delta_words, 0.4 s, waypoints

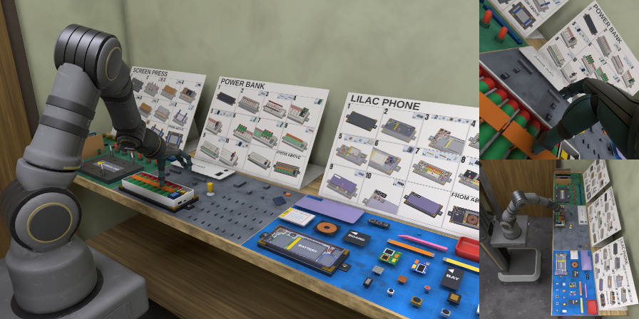R -191 443 1006, 11 98 14, 60 -18 78, 81, tips 13 -11 103, 18 89 104, 3 89 105. Base. Camera 494, -1 37 93, 100 2 0

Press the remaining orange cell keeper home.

R down 17 near 1 tipaway 0t500500501i500500500m500501500
